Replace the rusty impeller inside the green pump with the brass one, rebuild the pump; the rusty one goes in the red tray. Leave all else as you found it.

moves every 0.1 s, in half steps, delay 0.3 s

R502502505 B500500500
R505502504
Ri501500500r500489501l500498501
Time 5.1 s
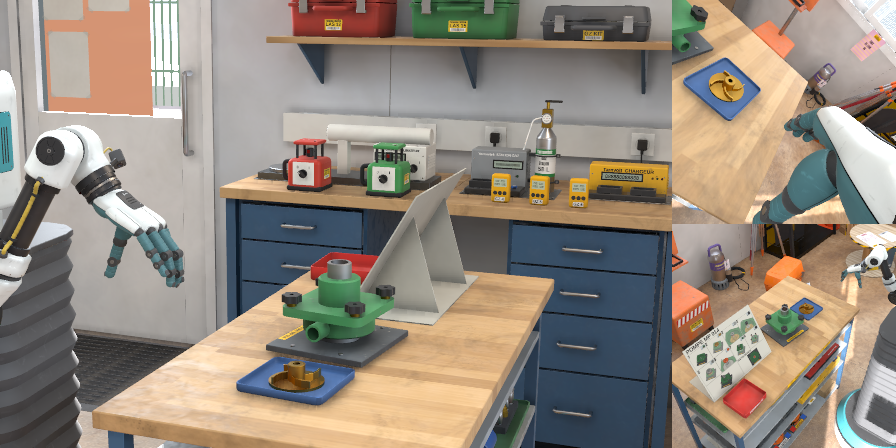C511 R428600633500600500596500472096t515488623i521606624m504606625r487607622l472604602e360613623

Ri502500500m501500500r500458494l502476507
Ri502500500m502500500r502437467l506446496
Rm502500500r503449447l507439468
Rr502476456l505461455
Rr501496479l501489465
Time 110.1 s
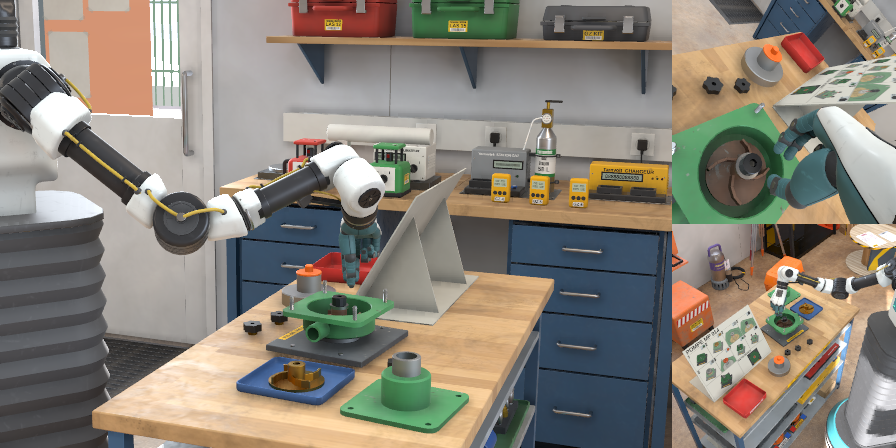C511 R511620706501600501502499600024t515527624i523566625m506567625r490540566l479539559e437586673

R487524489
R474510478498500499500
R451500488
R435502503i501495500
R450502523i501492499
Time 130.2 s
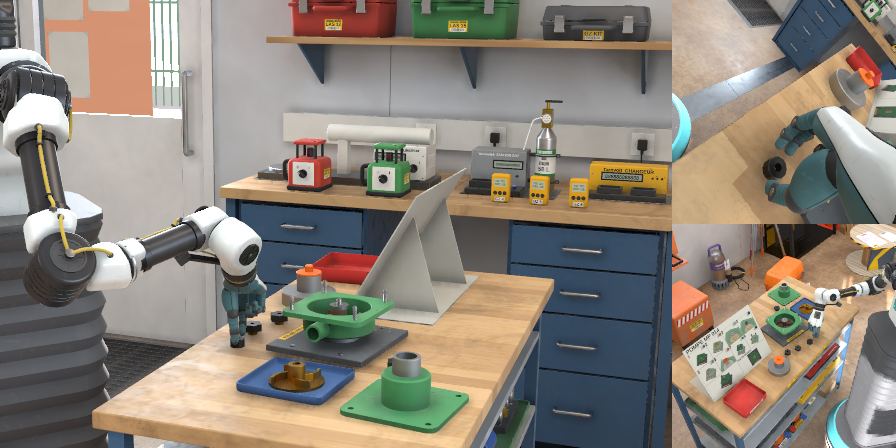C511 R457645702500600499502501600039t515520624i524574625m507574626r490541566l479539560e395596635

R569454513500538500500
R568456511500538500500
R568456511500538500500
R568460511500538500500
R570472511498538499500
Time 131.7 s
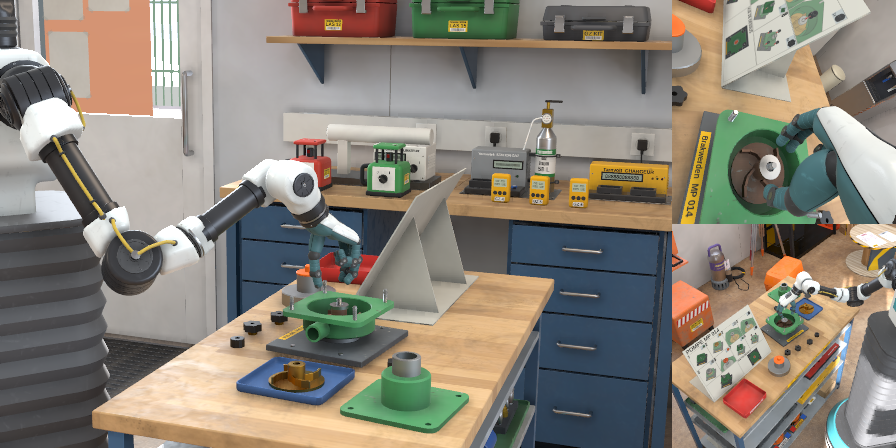C511 R503620706499600500580501559047t514516624i524578625m507578626r490541566l479539560e417601665

hold
hold
R502516505
R502532505
R501544504
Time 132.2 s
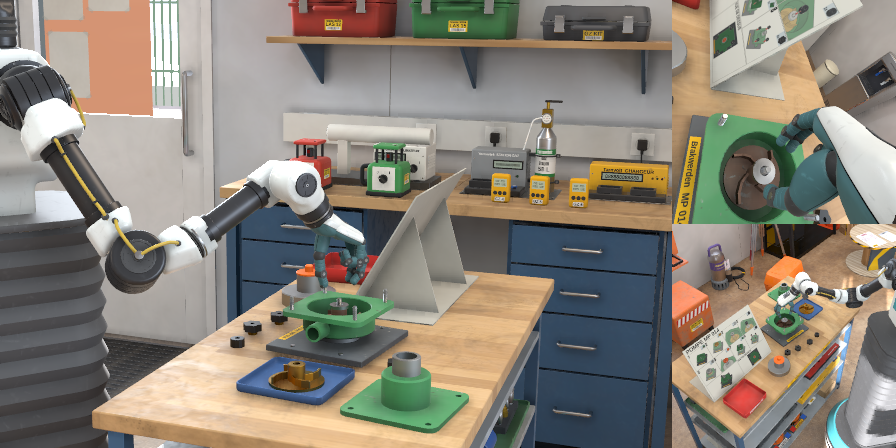C511 R505620706499600500583500556047t514516624i524578625m507578626r490541566l479539560e418602667

R501546503498500499500
R503542503
R502534505
R501518504
hold
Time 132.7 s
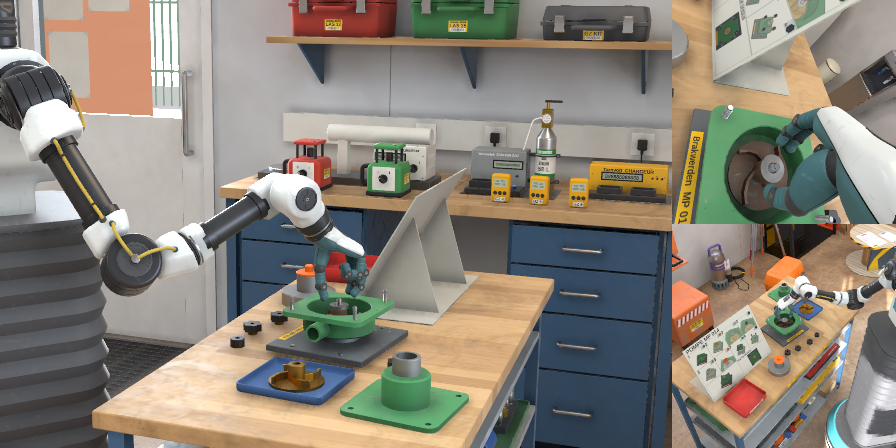C511 R505628706499600500583501556047t514516624i524578625m507578626r490541566l479539560e416603668

hold
Rt501507500i500494500m500493500
Rt501503500i500499500m500499499
Rt501508499i500497500m500496499r500500499l500500499
Rt500504500i500495500m500495500r500500501l501500500
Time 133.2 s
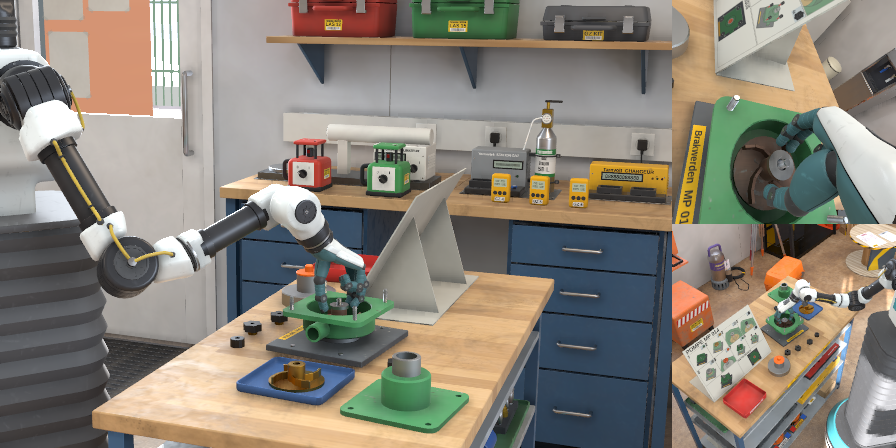C511 R505632706499600500583501556047t514516624i524578625m507578626r490541566l479539560e414604668

Ri500495500m500496500
Rt499502500i500495500m500496500
Rt500503500i500495500m499500500
hold
Rt500502500i500499500m500498500
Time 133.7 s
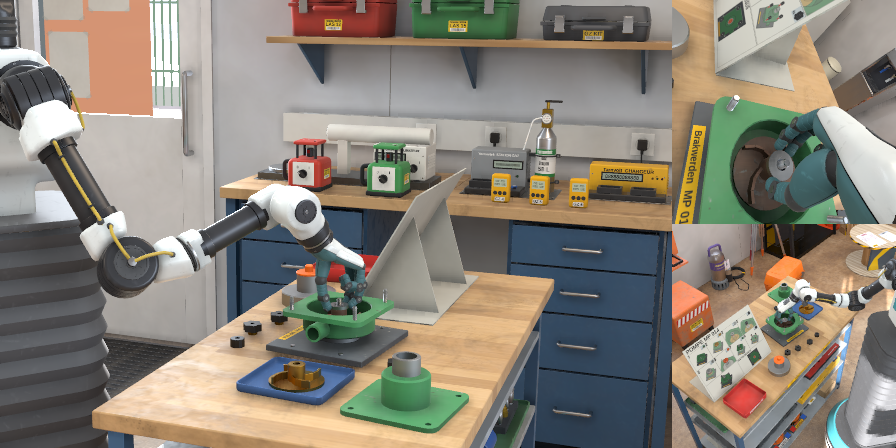C511 R505632706500600500583501556032t515523624i524570625m507571625r490541566l479539560e414604668

Rt501509498i499496499m500495499r500500497l500500498
Rt501515496i499493498m500492497
Rt501516496i499492498m500492497r500500497l500500497
Rt501516496i499491498m500491497r500500497
Rr500500497l501500497
Rr500500497
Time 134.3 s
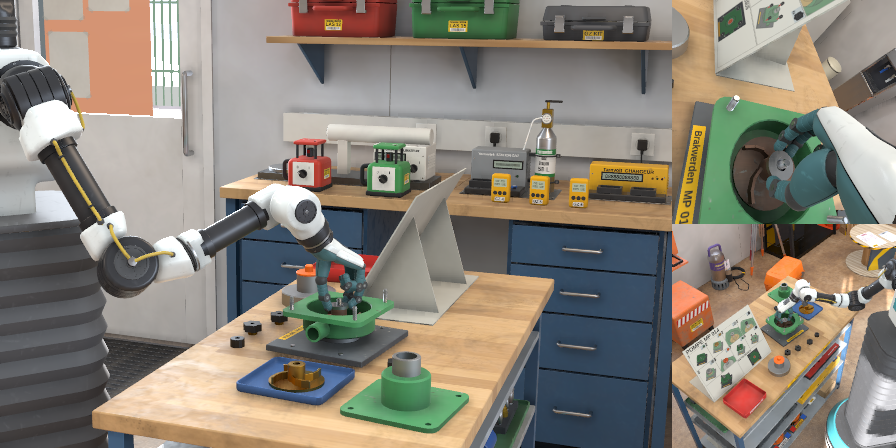C511 R505632706500600500583501556029t515526624i524569625m506570625r490541564l479539558e414604668

Rr500500497l500500498
Rl500500498
Rr500501497l500500498
hold
Rl500501498
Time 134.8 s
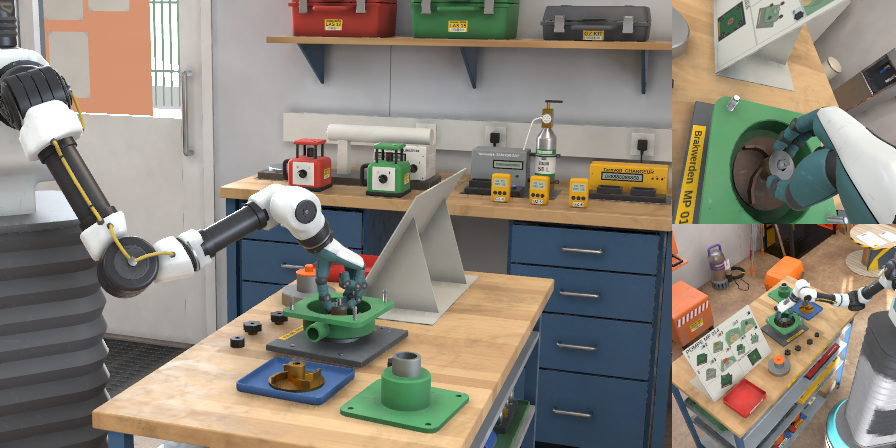C511 R505632706500600500583501556028t515526624i524568625m506570625r490540560l479539555e414604668

R502490505r499501499
R502474505
R492454504501496498500
R476444502500486500500m500492498r500501499l500501499
R458450500500476500500
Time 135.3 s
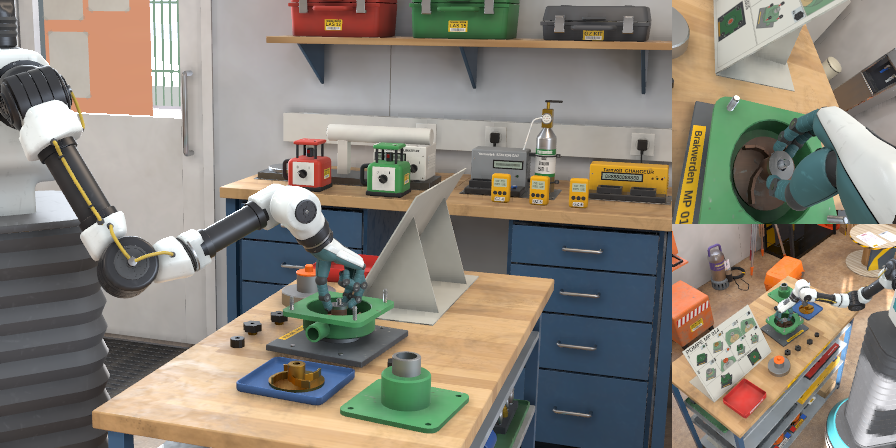C511 R505631706499600500583501556027t515526624i524567625m506570625r490541557l479540552e414604669

R443470500500466500500
R434490501499462502500
R432498502499460502500
R434506503499460502500
R434510503500460500500
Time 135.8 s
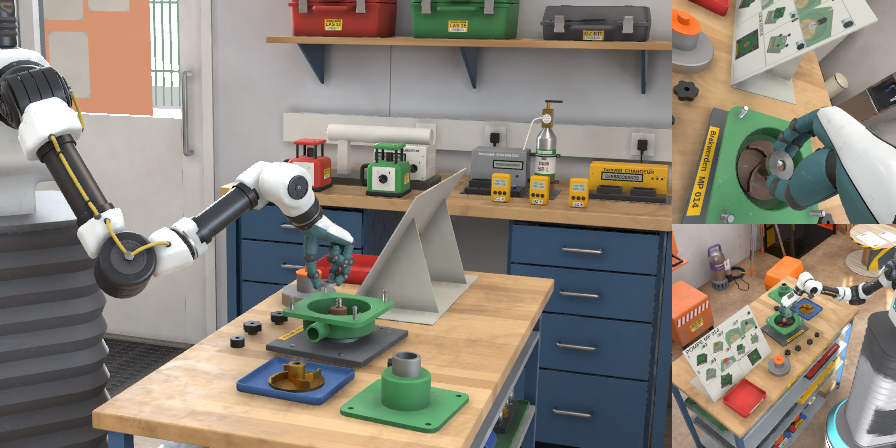C511 R498620705501600500573500568027t515526624i524567625m506570625r490542556l478541551e414601658

R433520505502460501500
R435534503501460503500
R435548503499460502500
R435556503500460500500
R435558503500462500500
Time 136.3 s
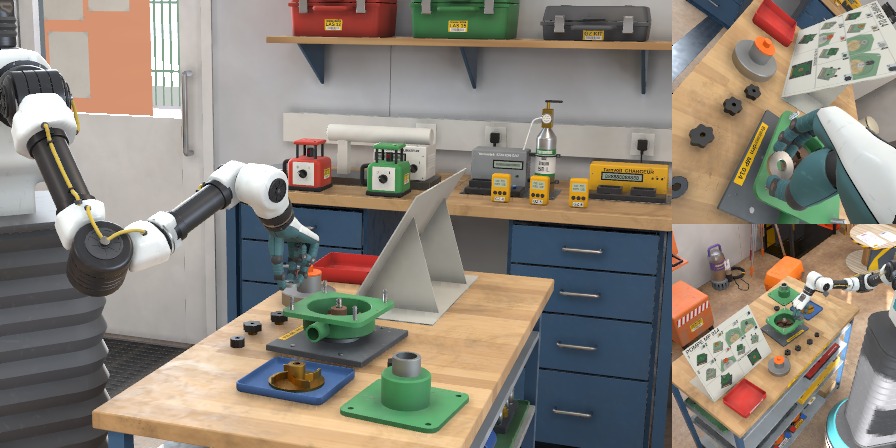C511 R480621704501600500546500589027t515526624i524567625m506570625r490542556l478541551e409592639

R438556502499464502500
R446548503499468502500
R461536504500476500500
R477522505500486500500
R492510506
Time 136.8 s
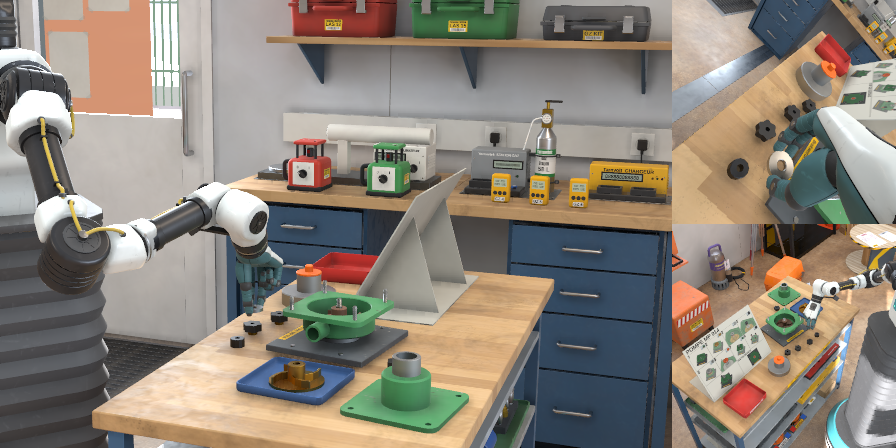C511 R463634703501600500514500599027t515526624i524567625m506570625r490542556l478541551e401590631

R499504508499498502500
hold
hold
R500518506
R501534504
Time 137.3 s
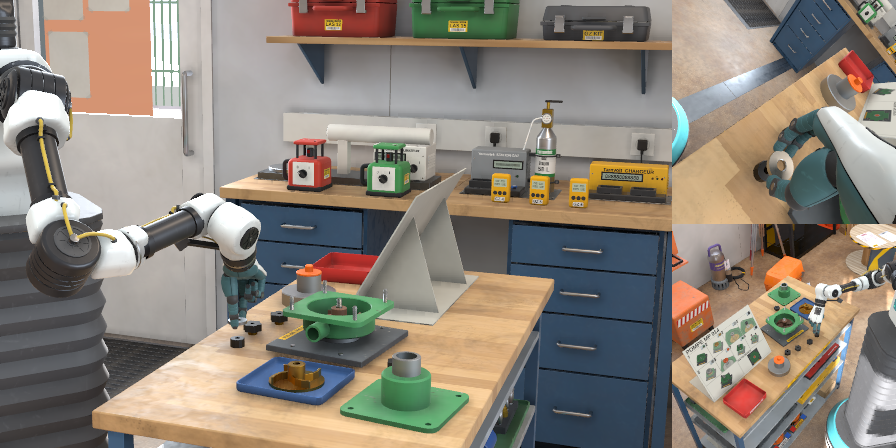C511 R457639702501600500502500600027t515526624i524567625m506570625r490542556l478541551e398591631

R501540504
R502532505t500512497i499494498m500494498
R501520504t500504499i500498499m500498499
Rt500499500i500501500m500501500
R500502506t500497500i500503500m500503500
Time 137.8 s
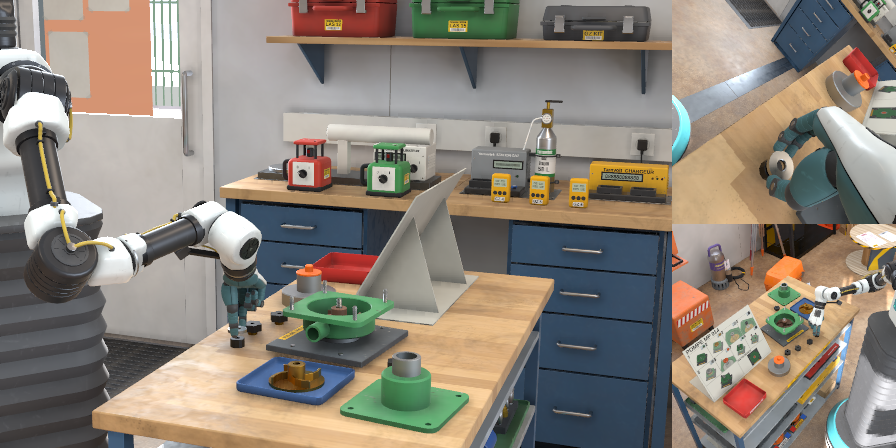C511 R457644702500600500502500600027t515526624i524567625m506570625r490542556l478541551e395595634

Rt500495500i500505500m500505500
R502502507t500491500i500510500m500508500r500500503l500500503
Rt500493500i500508500m500505500r500499504l500499503
Rr500498507l501498506
Ri499501500r500499504l500499503
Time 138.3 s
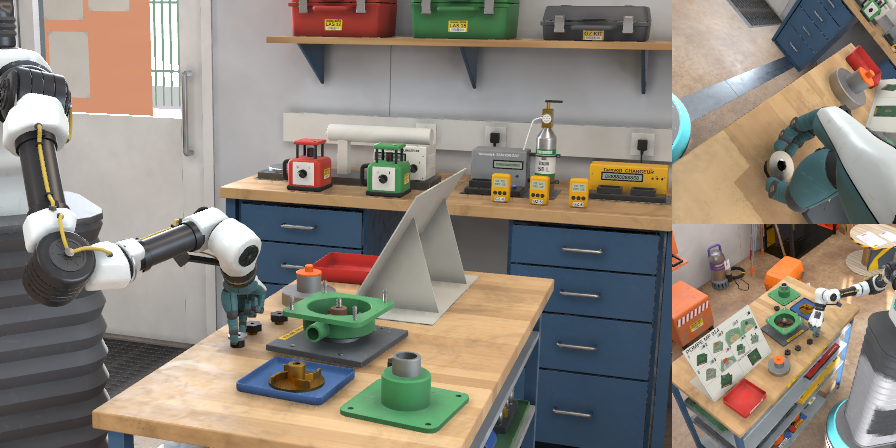C511 R457646702500600500502500600034t515523624i524570625m506573625r490542556l478541551e394596635

Rr500500504
Rr500500502l500500502
Rr500500502
Rr500500502
Rr500500502l500500502
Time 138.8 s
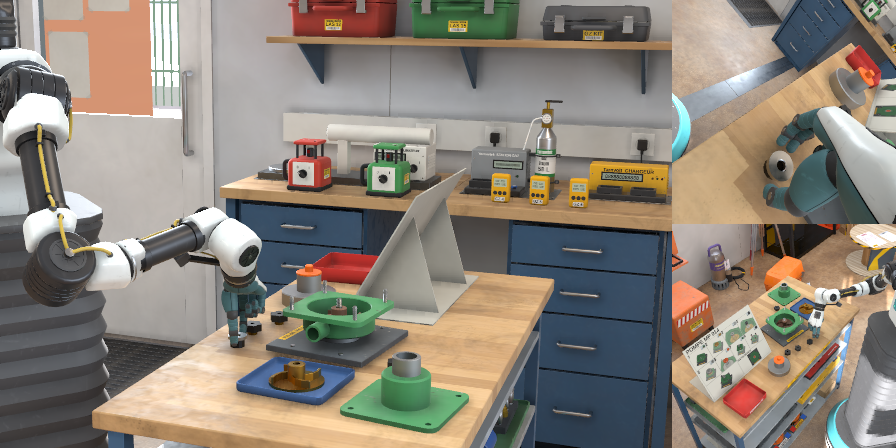C511 R457646702500600500502500600047t515516624i523578625m506578625r490541563l478540556e394596636

Rr500499501
Rl501500501
R500490506
R502470507
R514450509500506500500t500504500i500498500m500498500
R534438512500518500500t501518497i500492499m500492498r500500498l500500499
R554438514500528500500t500507499i500497500m500496499r500501500l500499500
R565446514500534500500t501519496i499489499m500490498r500501498l500500498
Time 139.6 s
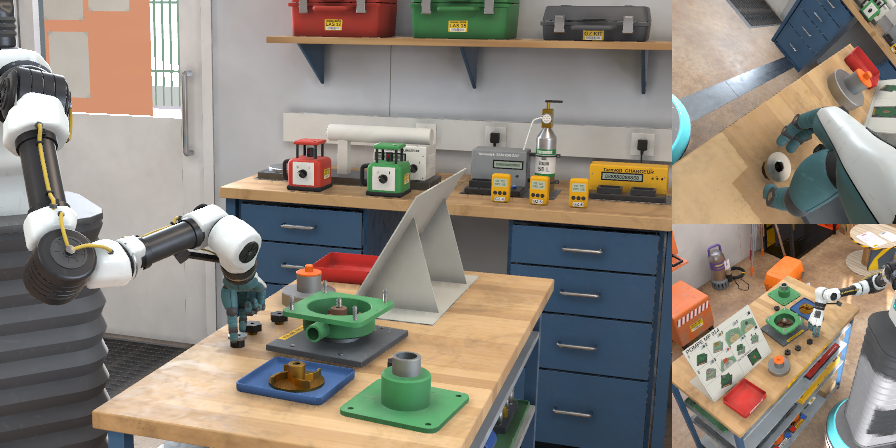C511 R457644702500600500502500600047t515516624i523578625m506578625r490540566l479540559e396594634

R569456513500538500500t499492502i500502501m500503501r500500501l500500501
R568460511500538500500l500500501
R568462511500538500500
R568464512500538500500
R570470511500538500500
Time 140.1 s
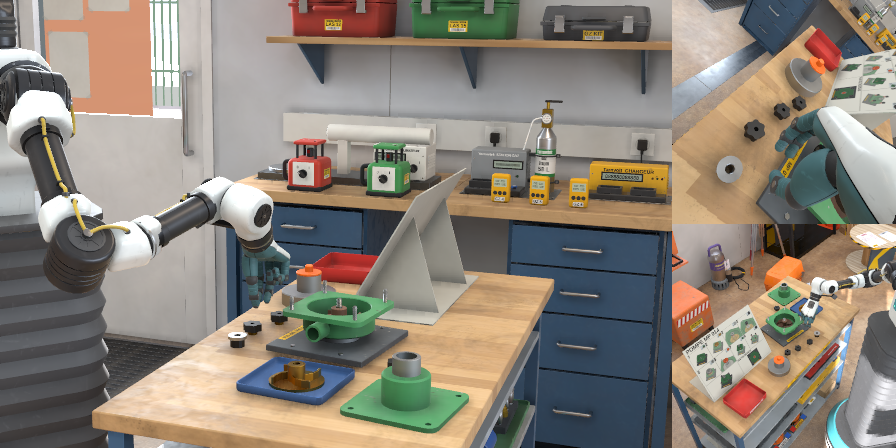C511 R470629703500600500526500597023t516532622i523569625m506569624r490541565l479539558e404590633

R568480511498538499500
R568492511498538499500
R568502511498538499500
R569508509498538499500
R565510507498536499500
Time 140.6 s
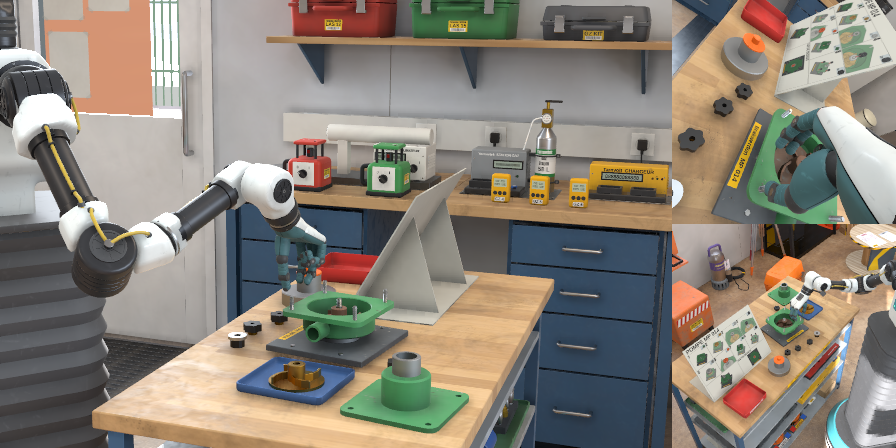C511 R487620704499600500557500582040t515519624i523575626m506575625r490540566l479539559e411596645

R554510508499530497500
R540508507499522497500
R523504506499514497500
hold
hold
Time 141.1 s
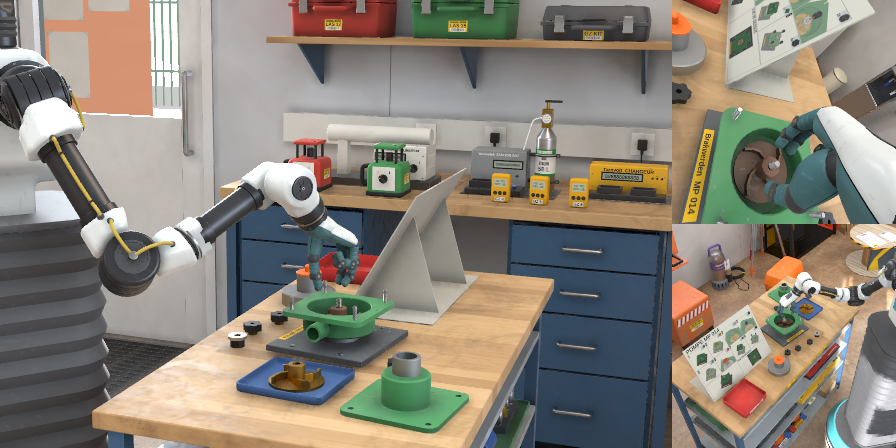C511 R503621705499600500579500561040t515519624i523575626m506575625r490540566l479539559e417602664

hold
R502518505
R502534505
R502548505
R502548505
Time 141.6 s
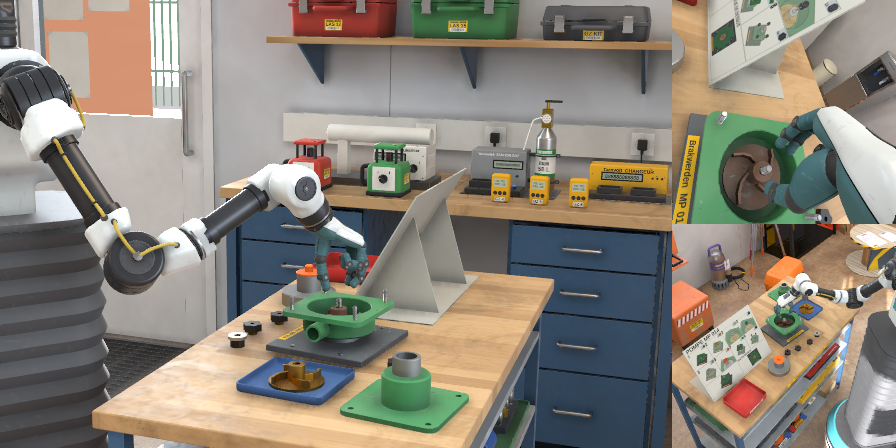C511 R506622706500600500583500556040t515519624i523575626m506575625r490540566l479539559e417602667

R502544505
R501534503
R501520503
hold
hold
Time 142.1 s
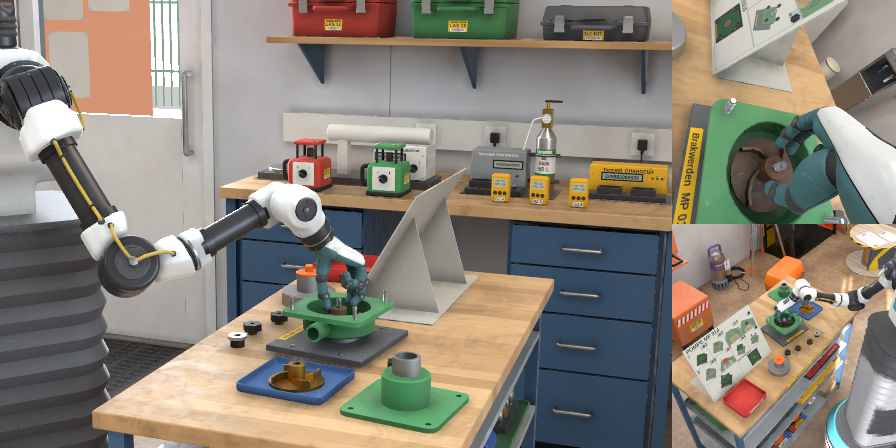C511 R506632706500600500583500556040t515519624i523575626m506575625r490540566l479539559e414604669

Rt500508500i500493500m500495500
Rt500512500i500488500m500489500
R501502504t500506500m500488500
Rm500495500
Rt501502499i500497499m500501500
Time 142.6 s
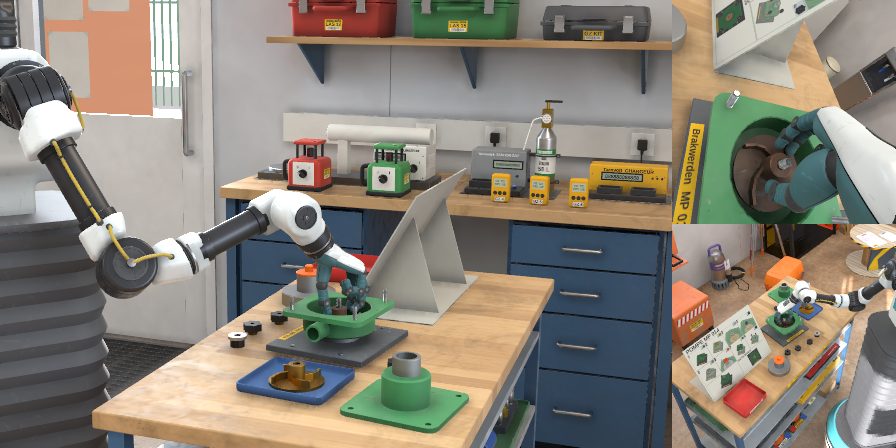C511 R506634706500600500583500556034t515523625i523571626m506573625r490540566l479539559e414605669

R501502504t502514496i499493498m500497498r500500499l500500499
Rt503526492i498488496m500490496r500500497l501500497
Rt503528490i498486495m500488495
Ri498485495r500500497
Rt503527490r500500497l501500498
Rt503528490i498485495l500500498
Ri498484495m499489496r500500497l500500498
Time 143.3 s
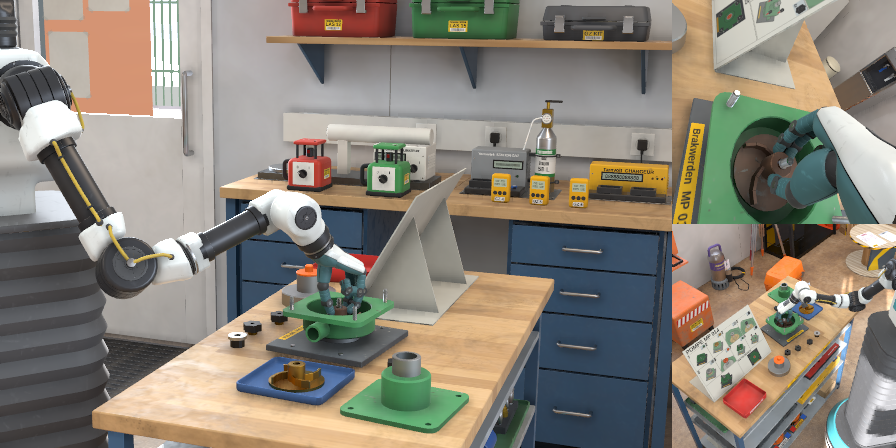C511 R506634706500600500583500556021t515528624i524565626m506564624r490540563l479539557e414605669

Rt504528490r500500497l500500498
hold
Rt505527490i497486495m500490496r500501498l500501498
Rt505525491m500491496
Rt505524492i497487496m500492497r499501498
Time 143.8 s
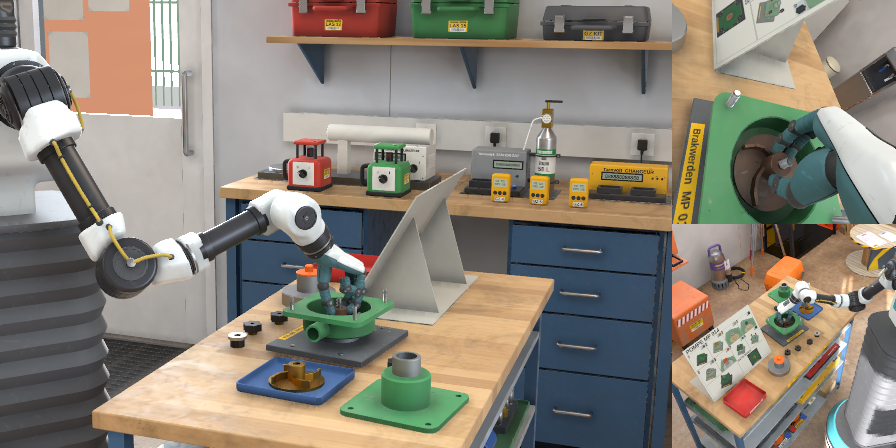C511 R506634706500600500583500556020t514529624i525564626m506564624r491540560l479539554e414605669

Rt505523492r499501499l500501499
R501492504i497488496
R501476504t504522493r500501499l500501499
R502452505m500493497r500501499l500501499
R502426507
R495414515
R483412532
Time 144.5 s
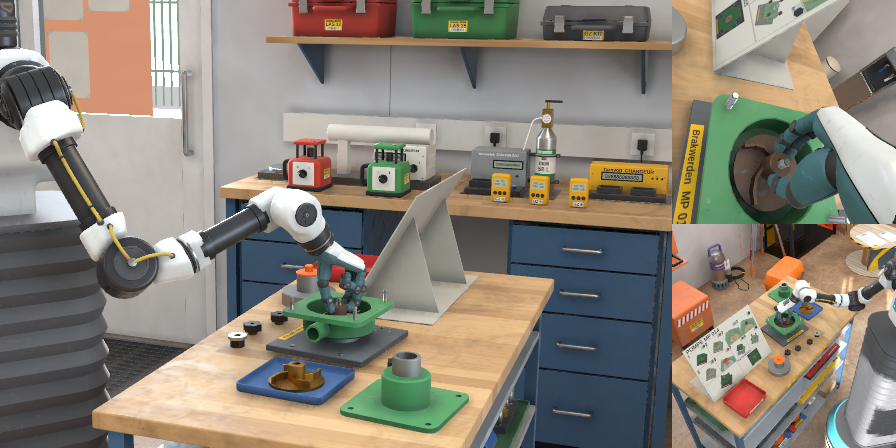C511 R506632706500600500583500556021t515528624i524565626m506564625r490542556l478541551e414605669

R469432555
R455460576t504523492m499492496r500501500
R449484586
R448492584
R457494572t503525492i498485495m500491497
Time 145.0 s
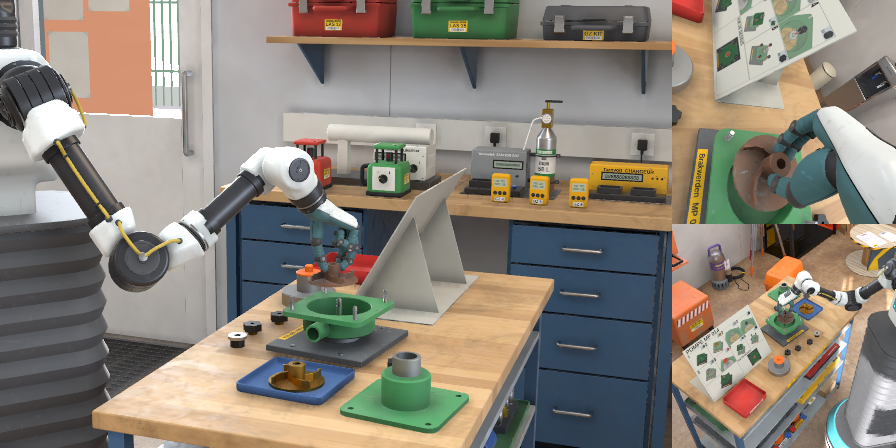C511 R501613712500600500583500556021t515528624i523565626m507564625r490542556l478542551e418603672

R469496553t503525491i498484495
R483498532t503526491
Rt503525491m500491496
Rt503523492i498485495
R502498505t503522492m500492496
